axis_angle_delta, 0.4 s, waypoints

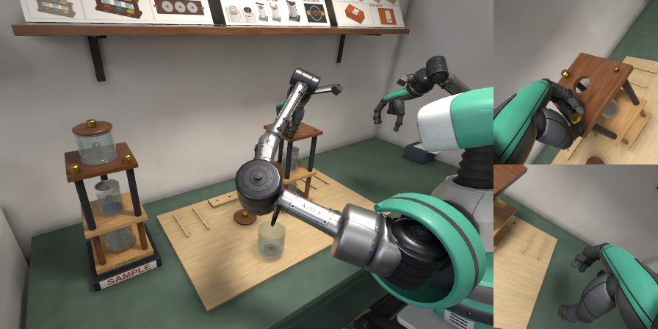R 436 -249 350, 0 0 -100, 98 -17 0, 64, tips 15 7 125, 24 86 125, 7 87 125, -10 40 66, -22 39 59. L 567 70 333, 6 -3 -100, -90 43 -6, 8, tips 13 -37 122, 25 -59 124, 5 -62 124, -10 -42 56, -22 -42 51. Base. Camera -79 665 660, 74 -48 -46, -54 -84 2

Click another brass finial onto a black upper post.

right position: 0.0 0.0 0.1; gripper: 6.4; thumb: 0.0 0.0 0.0; index: 0.0 0.0 0.0; middle: 0.0 0.0 0.0; ring: 0.0 0.0 0.0; little: 0.0 0.0 -0.1
left position: 0.0 -0.1 0.5; gripper: 0.0; thumb: 0.5 -2.6 -1.2; index: -0.3 1.3 -0.5; middle: 0.0 1.4 -0.6; ring: 0.0 0.1 0.1; little: 0.0 0.0 0.0
base: 0.0 0.0 0.0
